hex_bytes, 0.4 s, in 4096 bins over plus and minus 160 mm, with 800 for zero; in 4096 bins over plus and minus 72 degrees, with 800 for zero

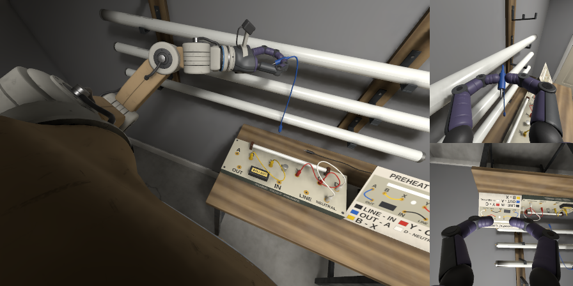R 478 438 -99, 23 77 60, -93 0 36, 25, tips 0 -21 130, 0 21 131. L 185 260 474, 98 11 18, 19 0 -98, 7, tips 0 13 130, 0 -10 130. Base. Head 46 53. Camera 1449, 0 80 60, 100 0 0

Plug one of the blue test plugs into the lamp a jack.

800800800800800800CD080080080080080080095786F7E07D388A7F7FFF800800800800800800800800800800800
